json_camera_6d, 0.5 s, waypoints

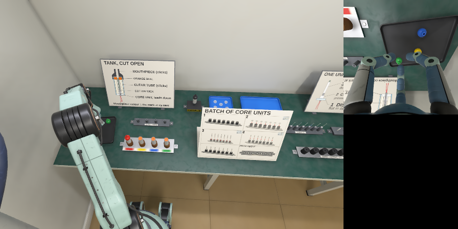R -404 44 1022, 1 54 84, -84 -45 30, 28, tips 0 -22 146, 19 11 146, -19 11 146. Base. Camera 996, -2 -54 -84
{"arm": {"position": [-0.404, 0.044, 1.022], "rotation": [-0.540, 0.712, -0.448, -0.841, -0.451, 0.298], "gripper": 0.028, "thumb": [0.000, -0.022, 0.146], "index": [0.019, 0.011, 0.146], "middle": [-0.019, 0.011, 0.146]}, "base": [0.000, 0.000, 0.000]}

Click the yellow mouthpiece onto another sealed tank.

{"arm": {"position": [-0.471, 0.047, 1.084], "rotation": [-0.541, 0.710, -0.450, -0.841, -0.446, 0.306], "gripper": 0.028, "thumb": [0.000, -0.022, 0.146], "index": [0.019, 0.011, 0.146], "middle": [-0.019, 0.011, 0.147]}, "base": [0.000, 0.000, 0.000]}
